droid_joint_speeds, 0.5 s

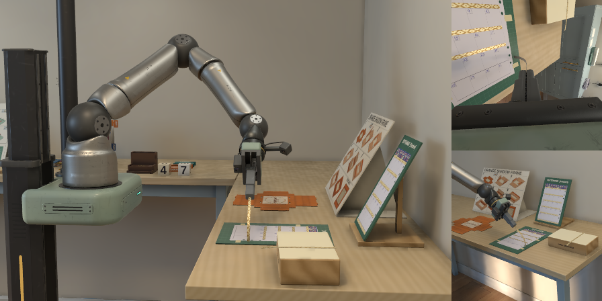R joints -56 56 -61 120 -6 33 12, 471 -114 903, 0 -77 -64, 0 -64 77, 0. Torso joints 510. Camera 545 -1537 1178, -9 99 -12, 100 9 0

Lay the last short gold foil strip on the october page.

[-0.06, 0.06, 0.06, -0.03, 0.05, 0.05, 0.08, 1.00, 0.000]
